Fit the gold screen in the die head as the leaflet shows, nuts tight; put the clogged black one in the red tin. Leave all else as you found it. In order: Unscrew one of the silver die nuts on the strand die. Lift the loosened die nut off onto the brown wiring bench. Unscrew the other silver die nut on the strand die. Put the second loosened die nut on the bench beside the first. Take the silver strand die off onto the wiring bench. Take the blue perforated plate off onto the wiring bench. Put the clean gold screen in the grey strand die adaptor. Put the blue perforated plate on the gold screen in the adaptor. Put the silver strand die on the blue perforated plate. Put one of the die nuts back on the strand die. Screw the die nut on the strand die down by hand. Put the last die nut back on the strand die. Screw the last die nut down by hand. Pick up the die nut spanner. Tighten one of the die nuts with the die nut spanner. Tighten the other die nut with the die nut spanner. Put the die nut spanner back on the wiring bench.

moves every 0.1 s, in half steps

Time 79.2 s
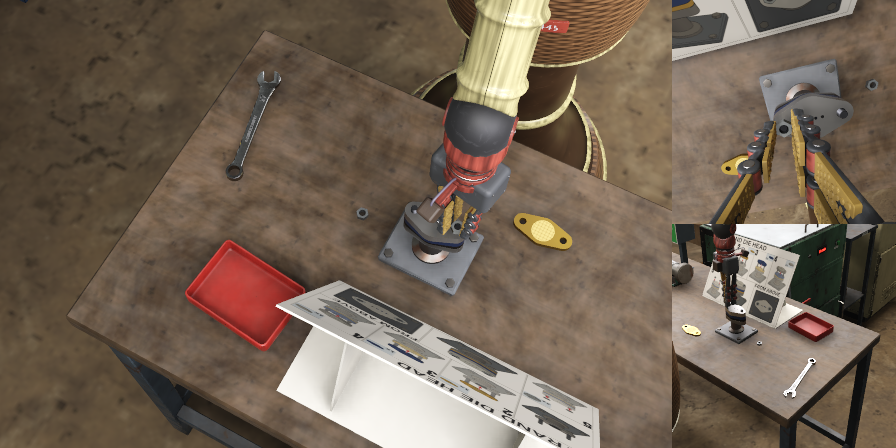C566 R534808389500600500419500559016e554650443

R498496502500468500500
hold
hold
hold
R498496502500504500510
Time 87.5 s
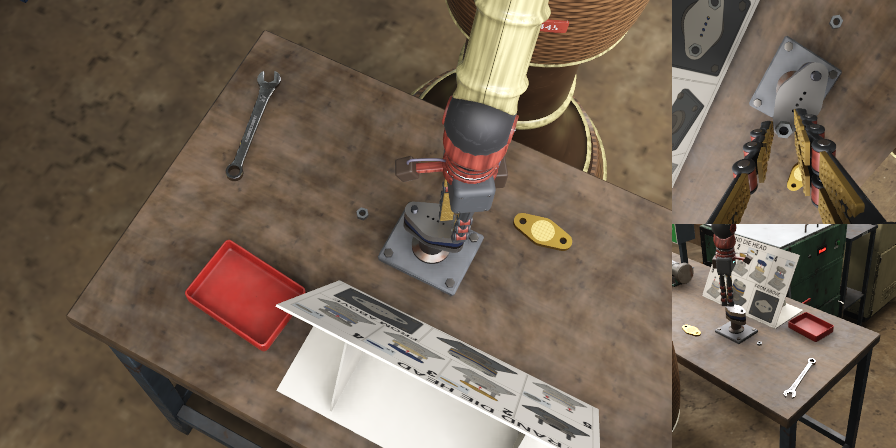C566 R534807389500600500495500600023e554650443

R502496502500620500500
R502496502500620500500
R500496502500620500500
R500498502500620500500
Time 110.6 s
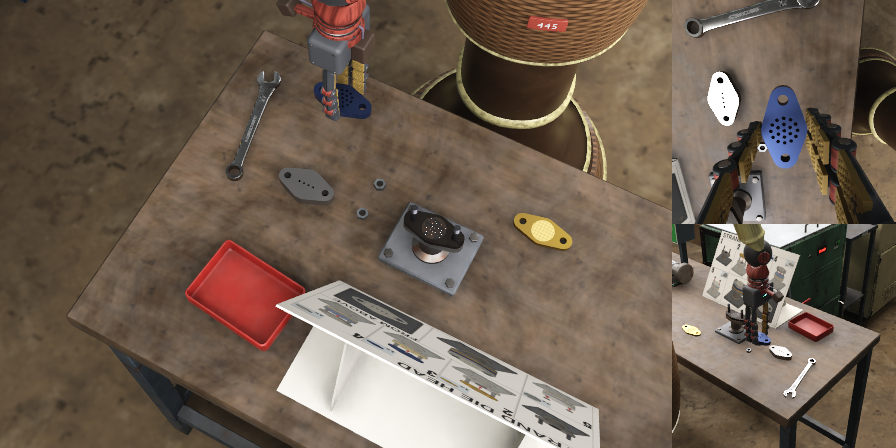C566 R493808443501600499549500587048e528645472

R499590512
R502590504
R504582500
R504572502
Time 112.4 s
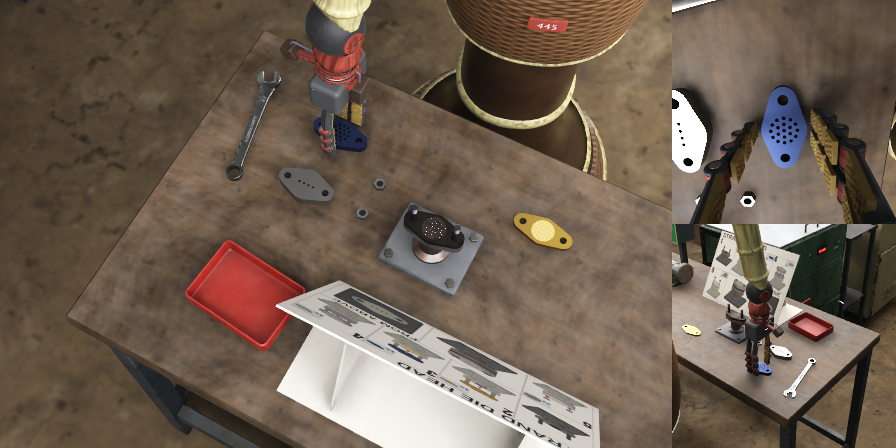C566 R493836445500600500549500587059e516667464

R502484500
R502462500
R502432500
R502408502
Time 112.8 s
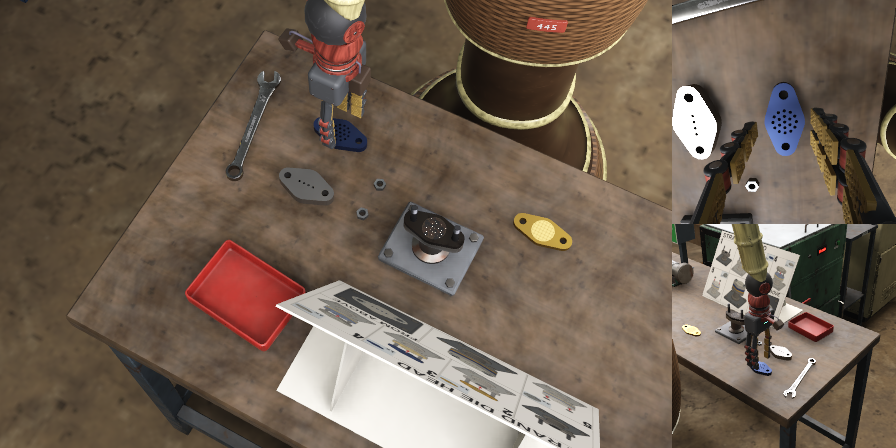C566 R493827444500600500549500587059e519661466

R502394502
R502390500
R511400485
R528416460
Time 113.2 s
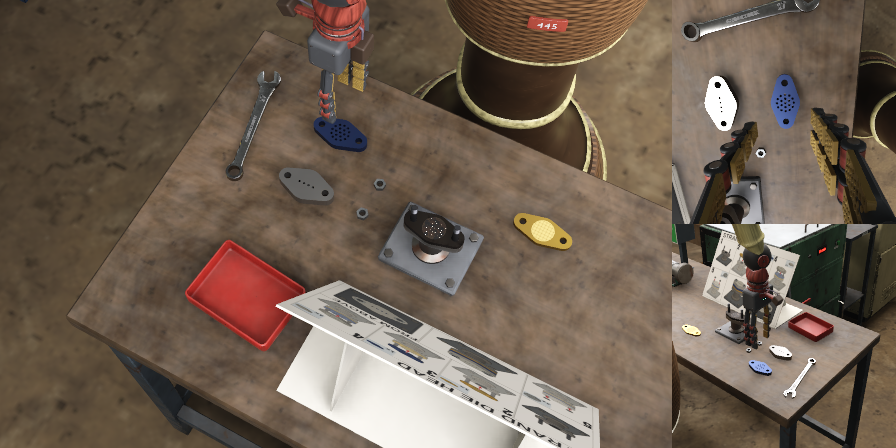C566 R493808444499600500549501587059e528645473

R545444432
R558472413
R563492401
R566498400
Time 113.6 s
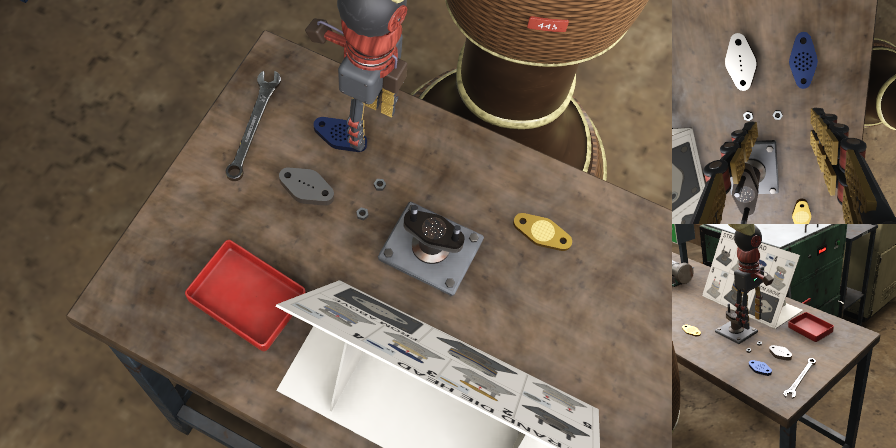C566 R504801428499600501549500587059e538641466

R567498402
R567498402
R567496402
R565498402
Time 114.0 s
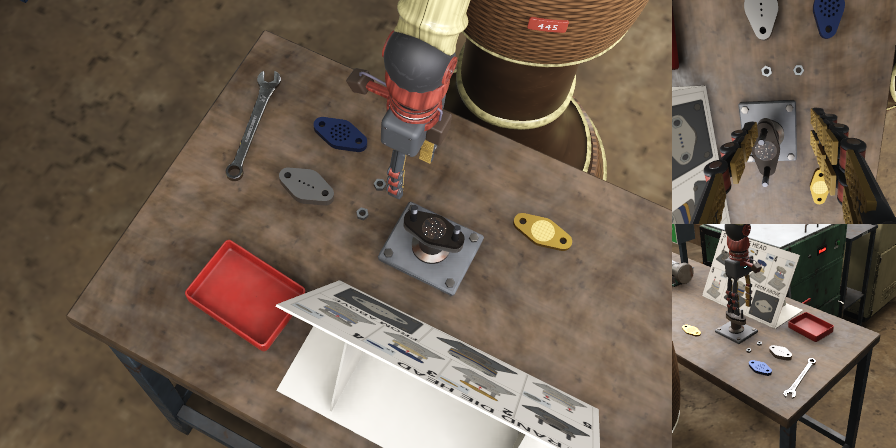C566 R517801408500600501549499587059e546643455

R558510413
R546530434
R530550461
R514566483
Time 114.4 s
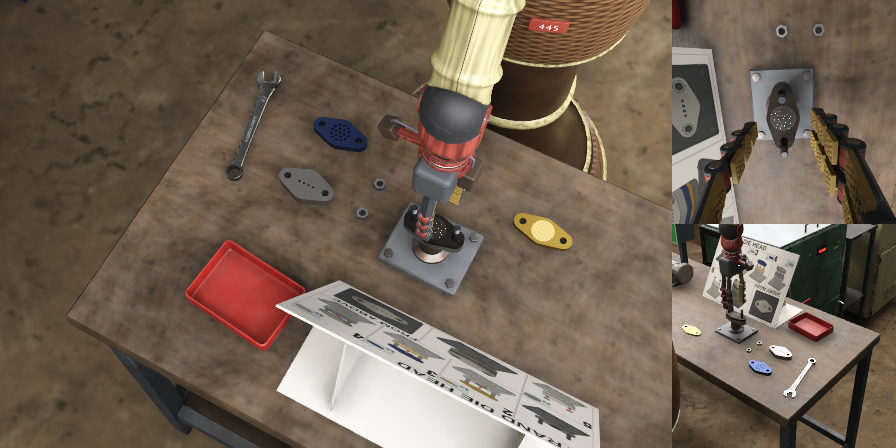C566 R527808393500600501549499587059e550650446

R504564498
R500548502
R500526502498502500500
hold
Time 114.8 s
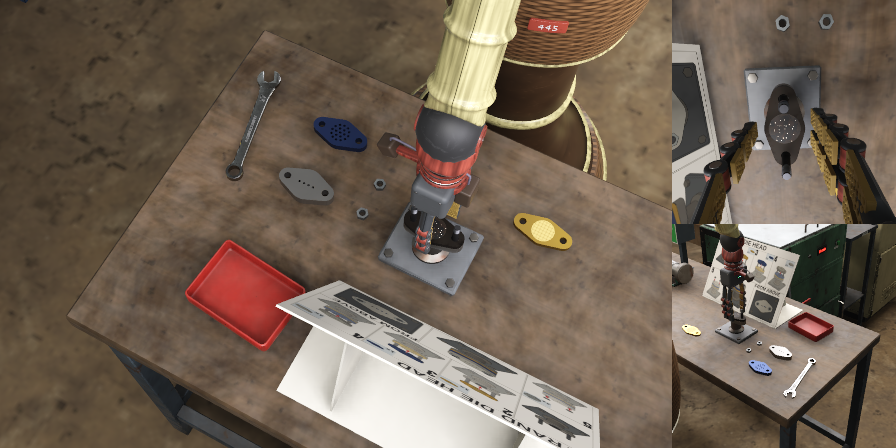C566 R527817393500600501549499587059e548657441

hold
hold
R502498502
R502498502500500500473
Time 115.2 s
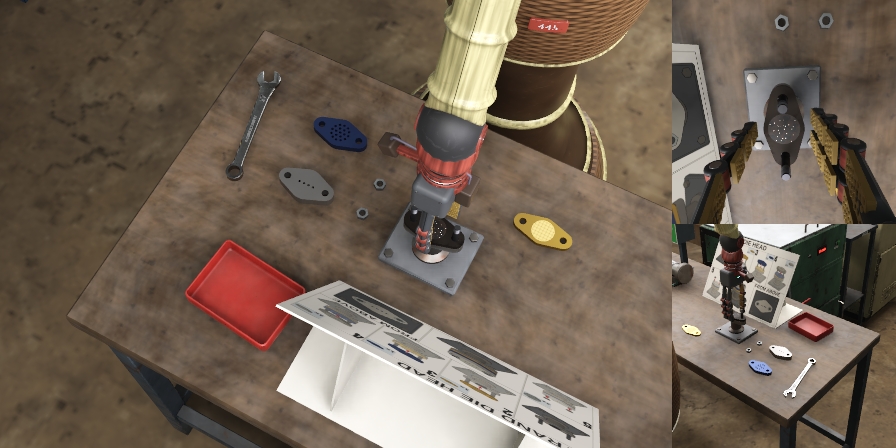C566 R527818393500600500550500587059e548657441

hold
hold
hold
hold
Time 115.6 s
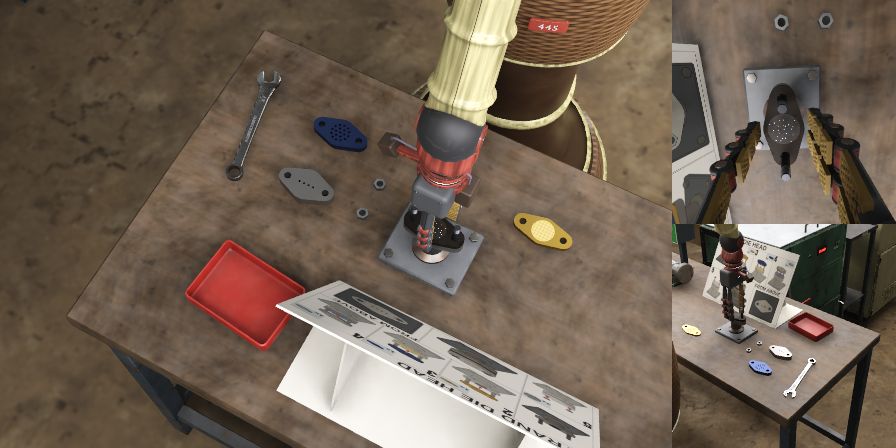C566 R527818393500600500550500587048e548657441

hold
hold
hold
R500494502
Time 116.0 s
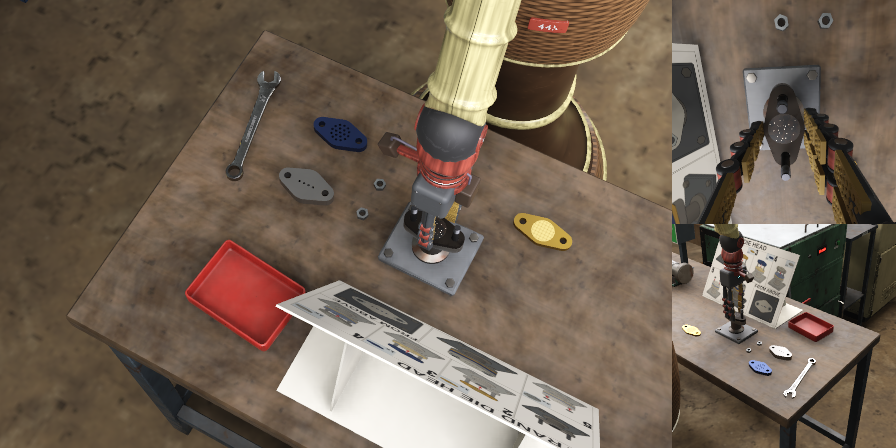C566 R527818393500600500550500587044e548657441

R500478502
R500458500
R500442500
R500436502
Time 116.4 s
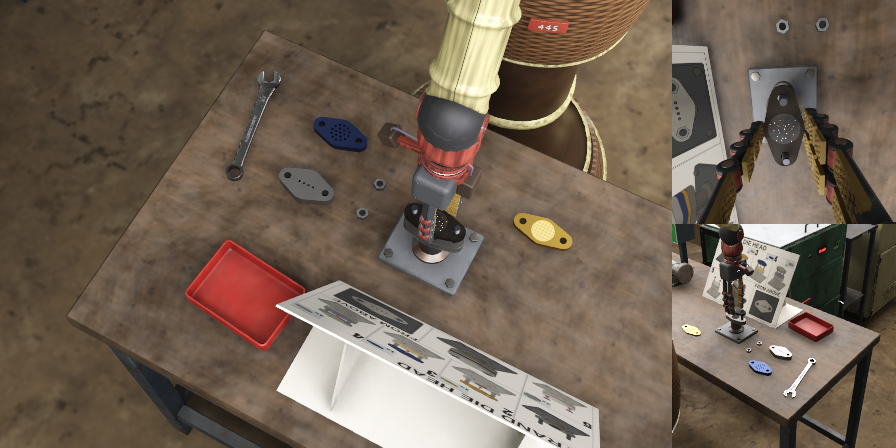C566 R527811393500600500550500587044e549653444

R492434501
R480436496
R450454493500502500500
R423476491500504500500
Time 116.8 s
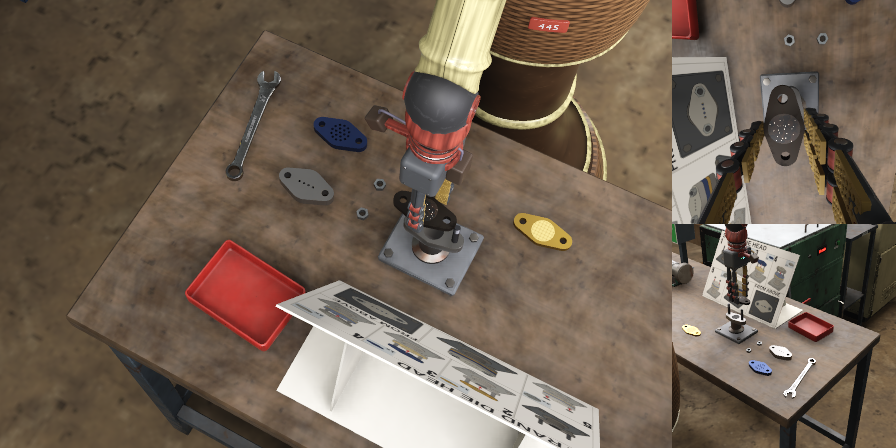C566 R522800392500600500550500586044e549646449

R403488487
R393490484500502500500
R391490482500504502500
R393492482
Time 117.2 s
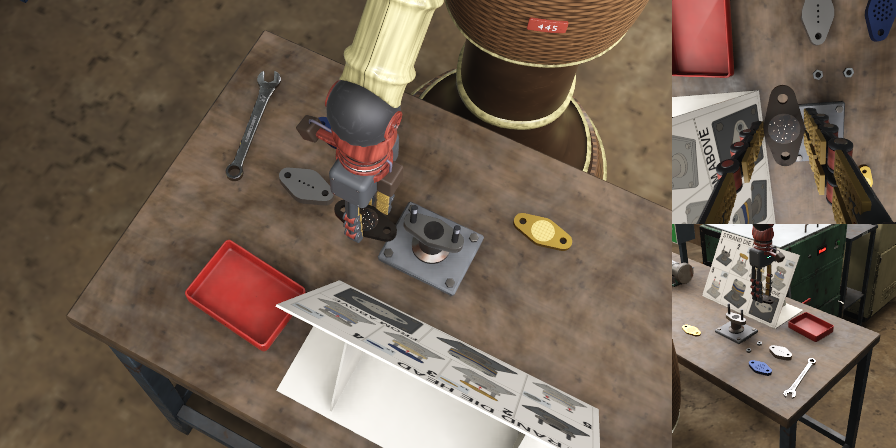C566 R499798388501600500553499585044e538651448

R396494478500504502500
R398496476
R398500472498504502500
R398504470
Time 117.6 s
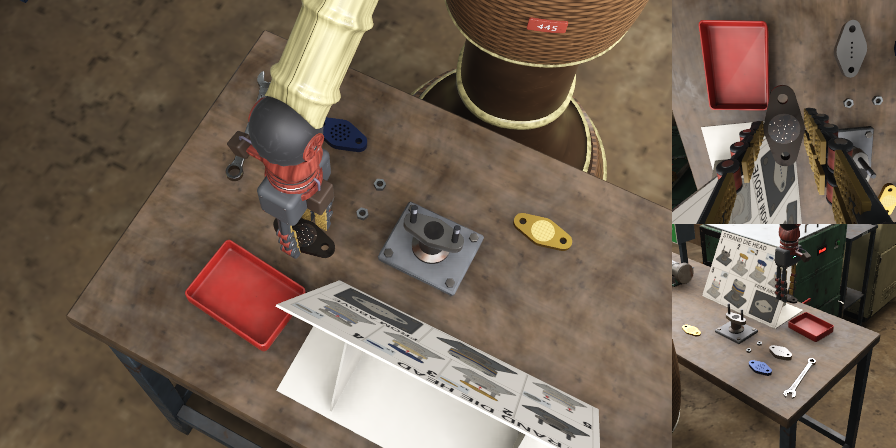C566 R477799382501600500555499584044e527659446

R400510471500504502500
R406518471500504502500
R424540479
R443558485498504504500
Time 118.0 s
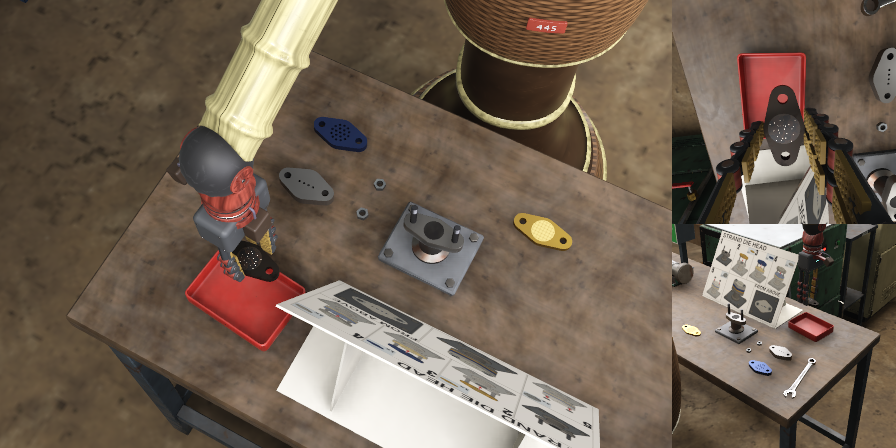C566 R460803377502600501556498583044e516674442

R471572493
R488574497498504504500
R502564500
R504546500
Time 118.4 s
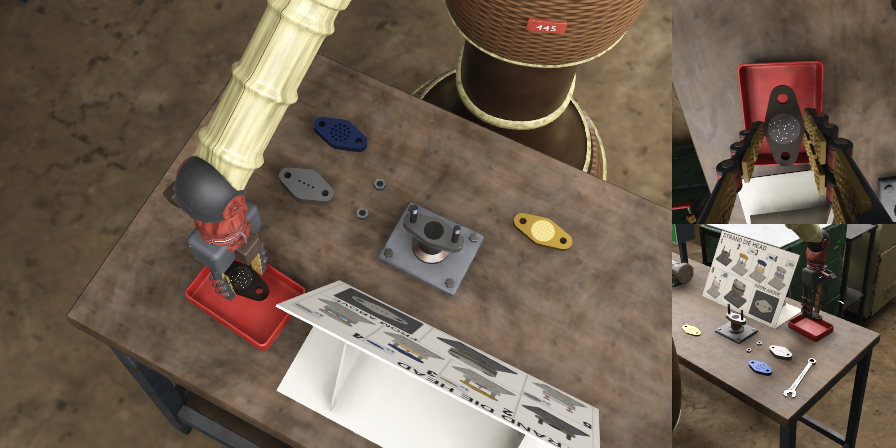C566 R456820376500600500558500581044e512687440

R504522500
hold
hold
hold
